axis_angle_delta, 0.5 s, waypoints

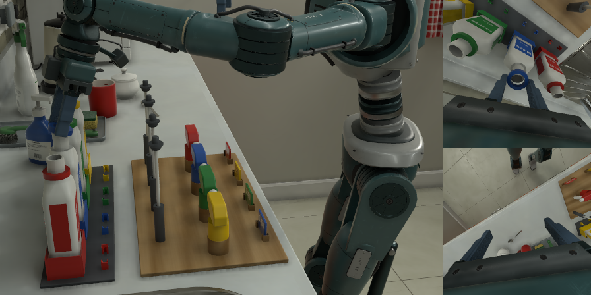R 370 -190 317, 0 0 -100, 0 100 0, 110. L 573 444 215, 27 18 -95, -56 83 0, 41. Base. Camera 166 1354 569, 13 -91 -38, -99 -14 0

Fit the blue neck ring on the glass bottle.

right position: 0.1 0.0 0.0
left position: 0.3 0.0 -0.7; rotation: -0.55 0.83 -0.01 17.5; gripper: 3.1
